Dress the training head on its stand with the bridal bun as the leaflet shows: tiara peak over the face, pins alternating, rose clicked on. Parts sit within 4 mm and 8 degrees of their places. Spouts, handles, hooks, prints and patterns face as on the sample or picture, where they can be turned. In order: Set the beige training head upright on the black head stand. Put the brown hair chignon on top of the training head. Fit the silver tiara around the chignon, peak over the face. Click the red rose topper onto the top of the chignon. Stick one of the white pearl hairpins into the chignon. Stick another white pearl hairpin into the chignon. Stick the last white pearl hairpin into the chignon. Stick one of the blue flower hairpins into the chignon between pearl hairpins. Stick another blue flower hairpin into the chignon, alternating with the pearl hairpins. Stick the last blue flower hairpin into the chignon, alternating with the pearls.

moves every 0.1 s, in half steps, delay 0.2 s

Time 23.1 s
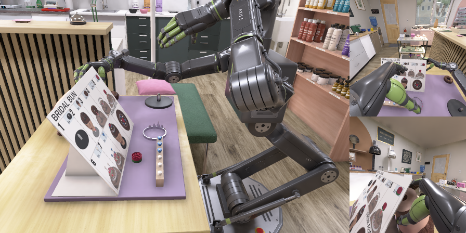C528 R421585468505560420436441451080t515499624i524596625m506594625r490540566l479539559e499594545 L502536447467580550590511543096t515512623i521394624m504394625r487393622l472396602e543544371

Rt500504500i500496500m500495500
Rt500499500i500496500m500501500
Rt500507500i500497500m500497500
Rt501524499i499490500m500489499r500501498l500501498
Rt503540494i499483500m499481497r500500497l501500497
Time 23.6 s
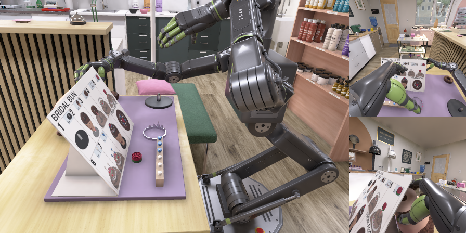C528 R421585468505560420436441451072t515503624i524591625m506590625r490540566l479539559e499594545 L502536447467580550590511543096t515512623i521394624m504394625r487393622l472396602e543544371

Rt504544492i499479499m499479496l501501497
Rt504543491i499478499m500477496r500500497l501501498
Ri498477498m500477495r500500497l500500498
Rl500500498
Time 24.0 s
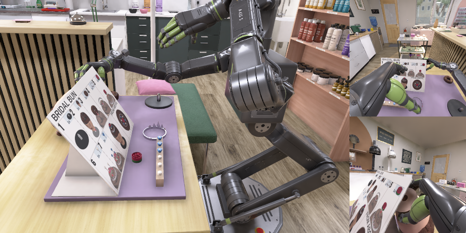C528 R421585468505560420436441451068t515506625i524589625m506589625r491540563l479539556e499594545 L502536447467580550590510543096t515512623i521394624m504394625r487393622l472396602e543544371

Ri498478498r500500497l500500498
hold
Rt503543490m500478496r500500497l500501498
R498492504
R495486507
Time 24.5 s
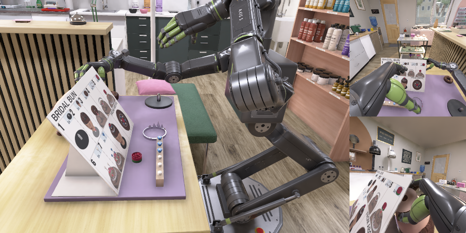C528 R421585468505560420436441451067t515506625i524588625m506588625r491540559l479540554e499594545 L502536447467580550590511543096t515512623i521394624m504394625r487393622l472396602e543544371

R494484515497502500500r499501499l500501499
R493482526
R494482533497502500500
R498480535497502500500t503544491r500501499
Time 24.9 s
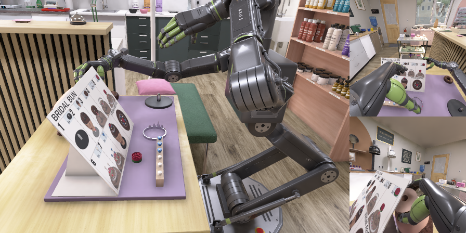C528 R419584470505560420435441451067t515506624i523588625m505588625r491540558l479541552e498592545 L501536447467580550590510543096t515512623i521394624m504394625r487393622l472396602e543544371

R500484538496502501500
R500486538496502501500
R500490538496502501500t499545491m501480496r500502499l500500499
R500490538494502502500
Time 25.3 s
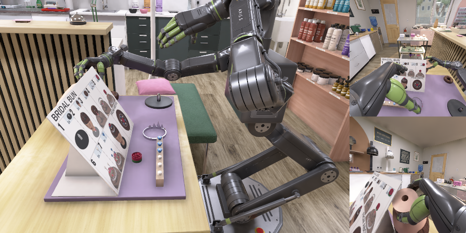C528 R418582477505559420434441453067t518505624i523588625m505587625r490541557l478542551e498592549 L502536447467580550590510543096t515512623i521394624m504394625r487393622l472396602e543544371

R503492539t498545490i499480499
R505492537497502503500
R503492539496504501500
R505494537496504501500
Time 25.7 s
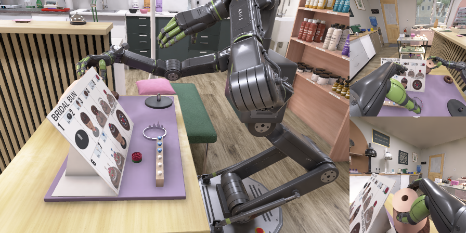C528 R418581484504557418433441455067t517505624i523588625m505587625r490543556l478542551e499593553 L502536447467580550590511543096t515512623i521394624m504394625r487393622l472396602e543544371

R503494536t498544491
R505494532497502503500
R505492525
R504494517497502503500
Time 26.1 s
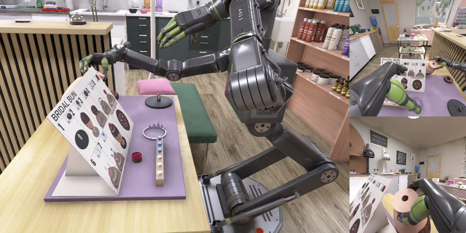C528 R418581492503556418431441458067t516505624i523588625m505587625r490543556l478542551e500595558 L502536447467580550590511543096t515512623i521394624m504394625r487393622l472396602e543544371

R503494510
hold
hold
hold
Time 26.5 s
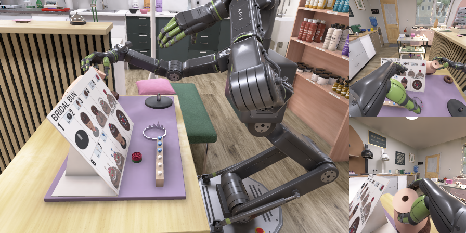C528 R418581496502556417430441459067t514505624i523587626m505587625r490543556l478542551e501596560 L502536447467580550590511543096t515512623i521394624m504394625r487393622l472396602e543544371

hold
hold
R504492502
hold
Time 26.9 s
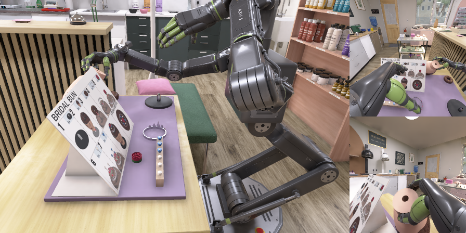C528 R418581496502556417430441459067t514505624i523587626m505587625r490543556l478542551e501596560 L502536447467580550590510543096t515512623i521394624m504394625r487393622l472396602e543544371

hold
R503494500
hold
R504490502
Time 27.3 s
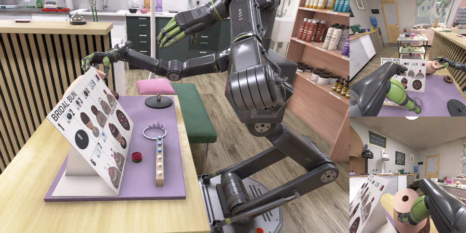C528 R418581496502556417430441459067t514505624i523587626m505587625r490543556l478542551e501596561 L502536447467580550590511543096t515512623i521394624m504394625r487393622l472396602e543544371

R508486504
R514482507500498503500
R517482512501498502500
R523480512503496503500e503494523
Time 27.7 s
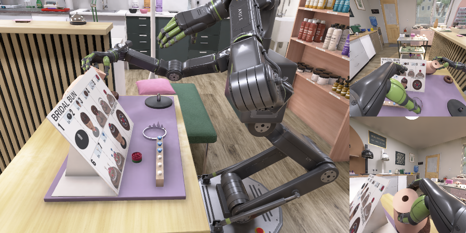C528 R419580496502556417431441459067t514505624i523587626m505587625r490543556l478542551e501596561 L501536447467580550590510543096t515512623i521394624m504394625r487393622l472396602e543544371

R527482514504496502500e505496525
R530482517504496502500e506500523
R532484517504494502500
R532486517504494502500
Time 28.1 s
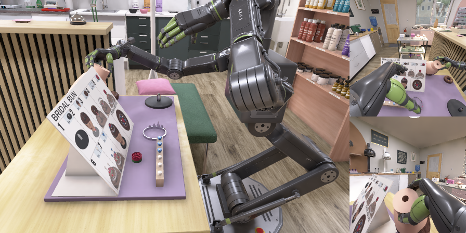C528 R423578498504558419431443455067t514505624i523587626m505587625r490543556l478542551e502595565 L502536447467580550590510543096t515512623i521394624m504394625r487393622l472396602e543544371

R531486516506494501500
R531486516506494501500
R532486517504494502500
R534488516504494502500
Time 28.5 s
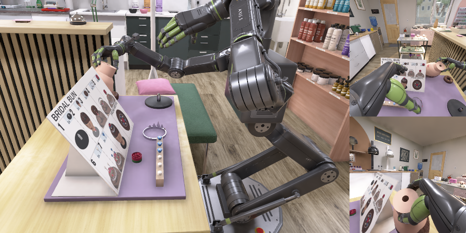C528 R429576501508562422433446450067t514505624i523587626m505587625r490543556l478542551e504595570 L502536447467580550590511543096t515512623i521394624m504394625r487393622l472396602e543544371

R534490516505494503500
R531492516505494503500
R530492517504496502500
R528492516504496502500
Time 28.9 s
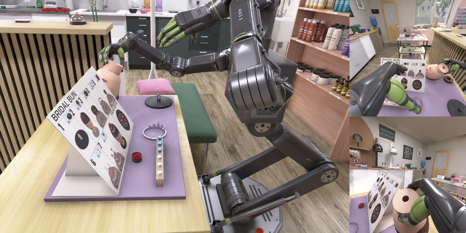C528 R436575505511566426435448444067t513505624i523587626m505587625r490543556l478542551e506595575 L502536447467580550590511543096t515512623i521394624m504394625r487393622l472396602e543544371

R526494513504496502500
R520498509504496502500
R514500507t503544490m502479495
R509498505500498503500
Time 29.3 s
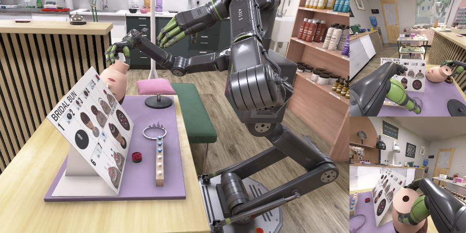C528 R442575508514569429436451440067t513506624i523587626m505587625r490543556l478542551e508596579 L502536447467580550590511543096t515512623i521394624m504394625r487393622l472396602e543544371

hold
hold
L503498500
hold
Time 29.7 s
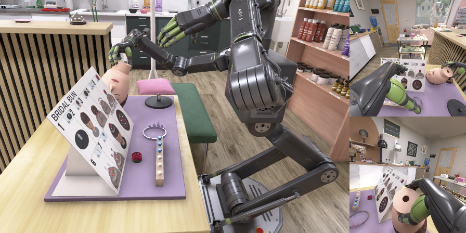C528 R444576509514570431437452438066t513506624i524587626m507587625r490543556l478542551e509596580 L502536447467580550590511543096t515512623i521394624m504394625r487393622l472396602e543544371

R503494503
R505494506495502504500t504544491
R507496512494502505500
R510496518494504508500
R509498521494504508500
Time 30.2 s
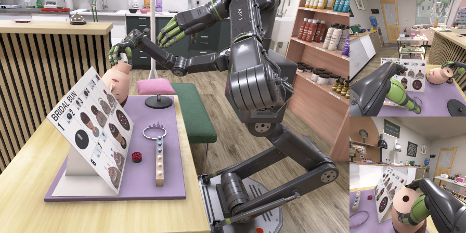C528 R444576509514570430437452439066t513506624i524587626m507587625r490543556l478542551e509597580 L501536447467580550590511543096t515512623i521394624m504394625r487393622l472396602e543544371

R509500521494504508500
R509502521491504508500
R509502521491504508500
R510504518494504508500
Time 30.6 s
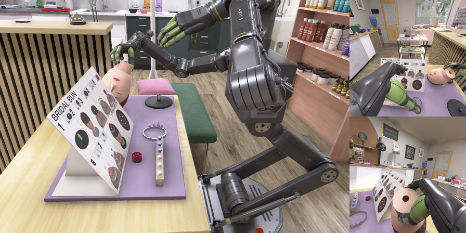C528 R445577513509568427437447443066t514506624i524587626m507587625r490543556l478542551e512600584 L502536447467580550590511543096t515512623i521394624m504394625r487393622l472396602e543544371

R508506516494504508500
R507506515494502508500
R506506511
R504504505497502503500
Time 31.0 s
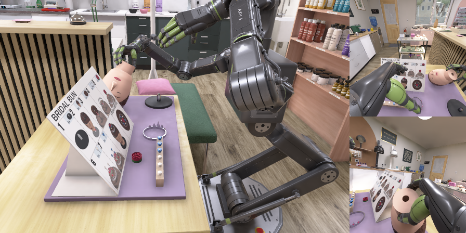C528 R446579517504565424438442447066t515506624i524587626m507587625r490543556l478542551e517604587 L501536447467580550590511543096t515512623i521394624m504394625r487393622l472396602e543544371

hold
hold
hold
R504500499498500504500
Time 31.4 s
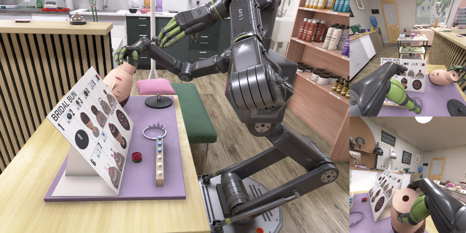C528 R447580519502563422438440449066t515506624i524587626m507587625r490543556l478542551e518606588 L502536447467580550590511543096t515512623i521394624m504394625r487393622l472396602e543544371

R508504501498500507500
R511506501498500507500e513506510
R513506503498500507500e514508511
R515508503498500510500
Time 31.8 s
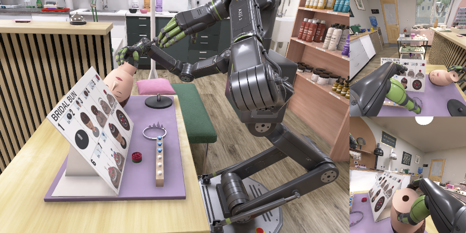C528 R448581519501563422440438450066t516506624i524587626m507587625r490543556l478542551e519607588 L502536447467580550590511543096t515512623i521394624m504394625r487393622l472396602e543545371

R518510500498500510500
R521512501497500513500
R523514502497500513500
R523516502497502515500
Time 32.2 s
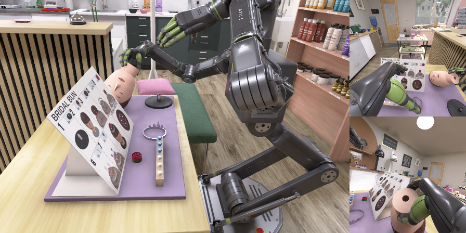C528 R451583520497561421443434451066t516506624i524587626m507587625r490543556l478542551e523610590 L502536447467580550590511543096t515512623i521394624m504394625r487393622l472396602e543545371

R524518501497502515500
R526518500497502515500
R527516498497500515500
R527514498498500517500t503545490i497480498
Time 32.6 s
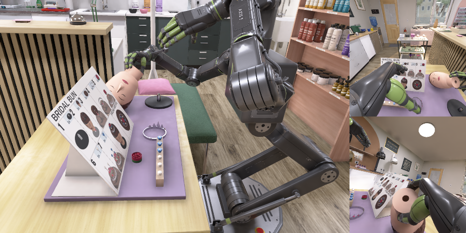C528 R456586520490559420450428453066t515506624i524587626m507587625r490543556l478542551e529615592 L502536447467580550590511543096t515512623i521394624m504394625r487393622l472396602e543544371

R527512498500502518500
R529512497500502518500
R529514497500502518500
R529514497500502518500
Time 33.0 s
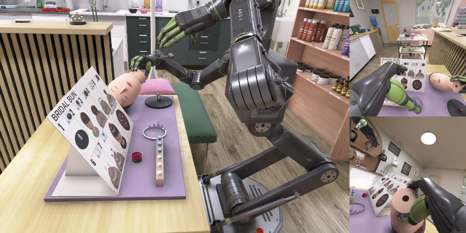C528 R461590520482557420459422454066t516506624i524587625m507587625r490543556l478542551e536621593 L502536447467580550590511543096t515512623i521394624m504394625r487393622l472396602e543544371

R527514496500502518500
R526516494501502517500
R526516494501502517500
R528516493501502517500
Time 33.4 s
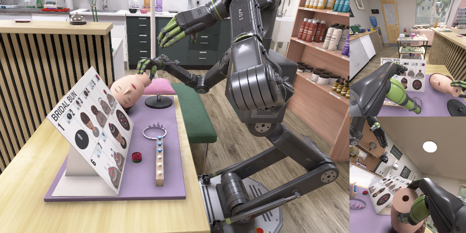C528 R467593519473554420469417454066t516506624i524587625m507587625r490543556l478542551e543627592 L502536447467580550590511543096t515512623i521394624m504394625r487393622l472396602e543544371

R525516493501504517500
R524516491502504519500
R524518491502502519500
R524518491504502517500
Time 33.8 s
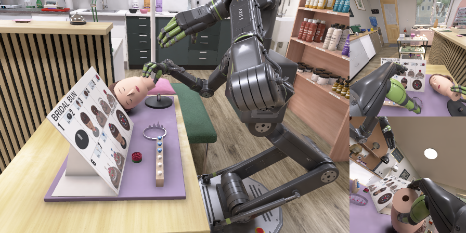C528 R472597518464551422478414454066t516506624i524587625m507587625r490543556l478542551e550632590 L502536447467580550590511543096t515512623i521394624m504394625r487393622l472396602e543544371

R522518489504504517500
R521518488504504517500
R521518488504504517500
R520518489505504516500
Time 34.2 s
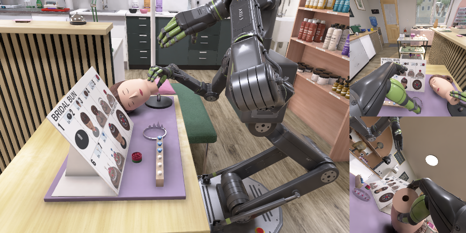C528 R477601516455547424489413452066t516506624i524587625m507587625r490543556l478542551e557636587 L502536447467580550590511543096t515512623i521394624m504394625r487393622l472396602e543544371

R517516489504504515500
R515514490503504513500
R515512490503504513500
R514512491504502512500
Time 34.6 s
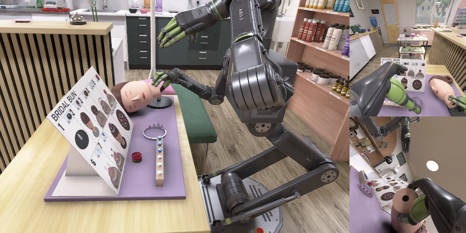C528 R480605514447544428497414449066t516506624i524587625m507587625r490543556l478542551e564640584 L502536447467580550590511543096t515512623i521394624m504394625r487393622l472396602e543544371

R512510493505502509500
R511508494502502506500
R508506494502502506500
R505504496502502506500
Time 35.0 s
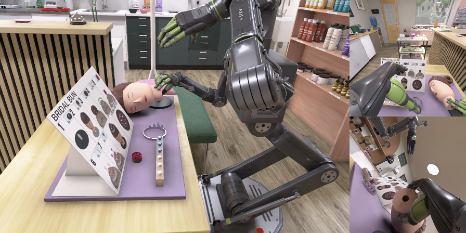C528 R483608512442542431503416446066t515506624i524587625m507587625r490543556l478542551e568642581 L502536447467580550590511543096t515512623i521394624m504394625r487393622l472396602e543544371

R506502498
R504500499500500503500
hold
hold
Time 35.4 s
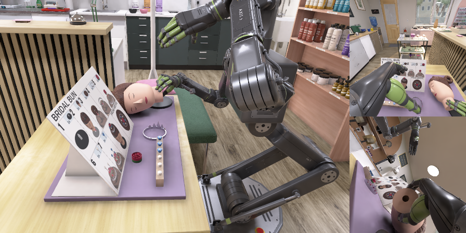C528 R484609511440541432505417445066t515506624i524587625m507587625r490543556l478542551e571643580 L502536447467580550590511543096t515512623i521394624m504394625r487393622l472396602e543544371

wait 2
R502500499498500501500
R505502496500502503500
R508506494501504507500
R509508492502504509500
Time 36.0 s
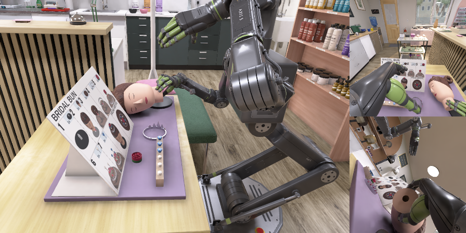C528 R484609511439541432506417445066t515506624i524587625m507587625r490543556l478542551e571643579 L502536447467580550590511543096t515512623i521394624m504394625r487393622l472396602e543544371

R512510490503506510500
R513510487502508512500t505544491m499479496
R511512486502508512500
R511510486503508513500
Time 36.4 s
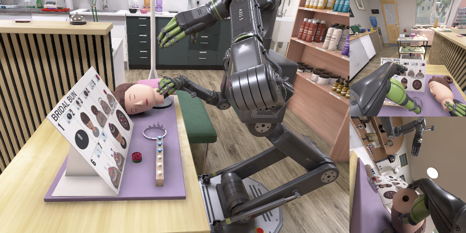C528 R485611510434538435508418443066t515506624i524587625m507587625r490543556l478542551e575645577 L502536447467580550590511543096t515512623i521394624m504394625r487393622l472396602e543544371

R513512484504508512500
R511510486503508510500e527502486
R509510485503510510500
R510508484503510510500
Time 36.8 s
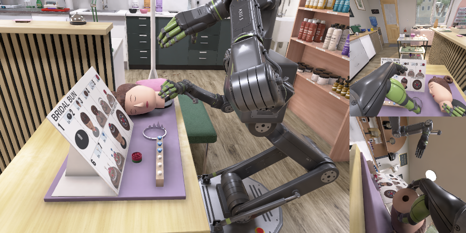C528 R487614506427534441512421440066t516506624i524587625m506587625r490543556l478542551e581647572 L502536447467580550590511543096t515512623i521394624m504394625r487393622l472396602e543544371

R510508484504508507500
R509508485504508507500
R506508485504510507500
R506506485504510507500
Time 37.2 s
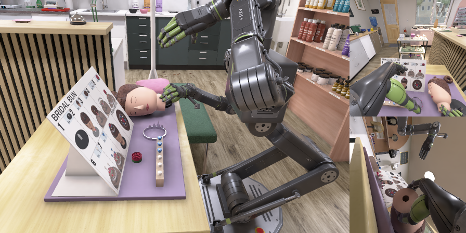C528 R488616504421530447512423437066t516506624i524587625m506587625r490543556l478542551e586647568 L502536447467580550590511543096t515512623i521394624m504394625r487393622l472396602e543544371

R506506485504510507500
R504506486504510507500
R503506487504508507500e514500489
R502506490502508506500e508498501
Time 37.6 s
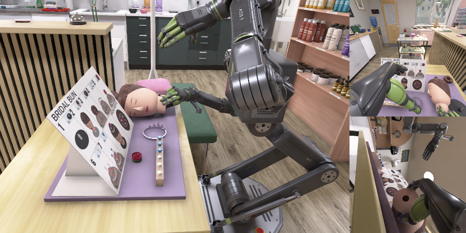C528 R489618501415527455512426434066t516506624i523587625m506587625r490543556l478542551e590648563 L502536447467580550590511543096t515512623i521394624m504394625r487393622l472396602e543544371

R499504493503506503500t501545490e504498507
R499502496503504503500e498498510
R499502498e498498507
Re498500504
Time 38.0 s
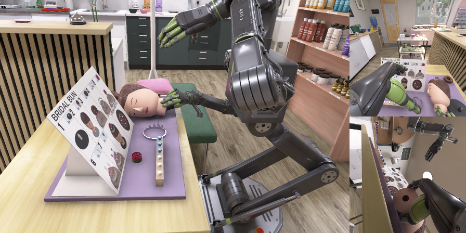C528 R490619498412525461510428431066t517506624i523587625m506587625r490543556l478542551e593648562 L502536447467580550590511543096t515512623i521394624m504394625r487393622l472396602e543544371

Rt500544490
hold
Rt499534495i499485499m500484497
R499498498t499512500i500495500m500495499
Rt500499500i500501500m500501500
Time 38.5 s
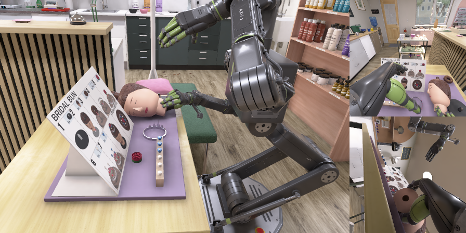C528 R490619498411524462510428431066t517506624i523587625m506587625r490543556l478542551e593648563 L502536447467580550590511543096t515512623i521394624m504394625r487393622l472396602e543544371

Rt500497500i500503500m500503500
Rt500496499i500505500m500505500
Rt499488499i500511500m501514500r500498504l500499503
Rt498489499m501509500r500499504
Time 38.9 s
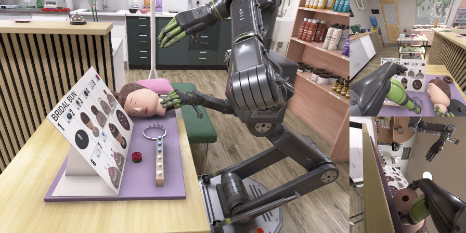C528 R490619498411524462510428431072t517502624i523590625m506589625r490543556l478542551e593648563 L502536447467580550590511543096t515512623i521394624m504394625r487393622l472396602e543544371

Rt498494500i500504500m501504500r500498507l501498506
Rt498498500l501499503
R498500501i500498500r500500504
Rt499499500r500500502l500500502
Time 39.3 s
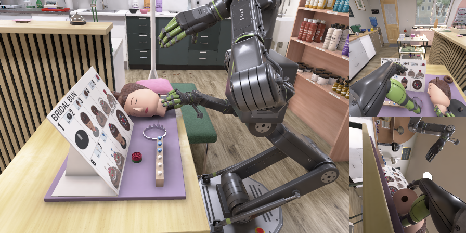C528 R490619498411524461511429431088t515495624i523599625m507598625r490541561l478540555e593648563 L502536447467580550590511543096t515512623i521394624m504394625r487393622l472396602e543544371

R499498498r500500502
R499496498
R499496498t501500500r500500502l500500502
R500496500t501502500r500499501
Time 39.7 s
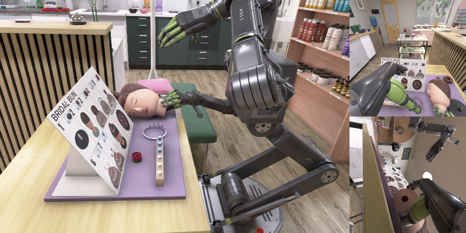C528 R490619498411524462511429431088t514495624i523598625m507597625r490541564l478539557e592648563 L502536447467580550590511543096t515512623i521394624m504394625r487393622l472396602e543544371

R499494506500498497500
R498490510500496497500l501500501
R497486513497494497500
R497484515496492495500
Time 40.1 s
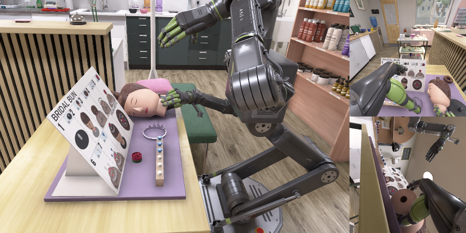C528 R490618498412525461511429431086t515496624i523598625m507597625r490540566l478539559e592648563 L502536447467580550590511543096t515512623i521394624m504394625r487393622l472396602e543544371

R497484518498492494500
R495482519498492494500
R494480518498490494500
R495478519498490494500
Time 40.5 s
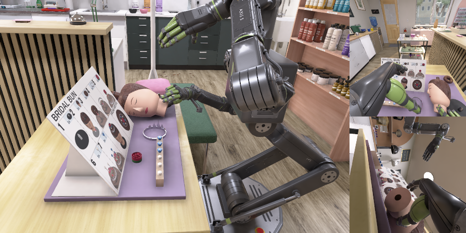C528 R489615501415527455512427433086t515496624i523598625m507597625r490540566l479539560e589647567 L502536447467580550590511543096t515512623i521394624m504394625r487393622l472396602e543544371

R494476521498490494500
R495472522498488491500
R493470523500488490500
R492468525501488492500
